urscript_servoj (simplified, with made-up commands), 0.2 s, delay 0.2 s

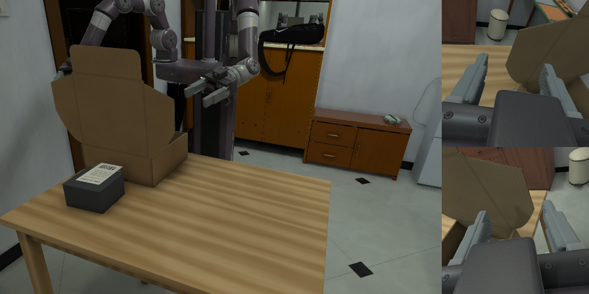R joints 21 21 54 72 -61 -56 38, 622 -228 282, 85 45 -26, 42 -89 -15, 70. L joints 23 23 46 80 -59 -55 36, 618 256 293, 88 -39 -27, -37 -92 14, 70. Torso joints 753. Base. Camera 1381 616 510, -86 -32 -41, -36 93 4
right: servoj([0.3624, 0.3703, 0.9484, 1.2531, -1.0678, -0.9706, 0.6710])
right: rq_move(66)
left: servoj([0.4047, 0.4004, 0.7961, 1.4013, -1.0366, -0.9665, 0.6251])
left: rq_move(65)
set_torso([0.753])
set_base([0.000, 0.000, 0.0000])

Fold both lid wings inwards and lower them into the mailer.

right: servoj([0.4355, 0.6273, 0.7582, 1.0243, -1.4059, -1.1204, 0.8377])
left: servoj([0.4585, 0.6508, 0.6323, 1.1612, -1.3872, -1.1211, 0.7910])
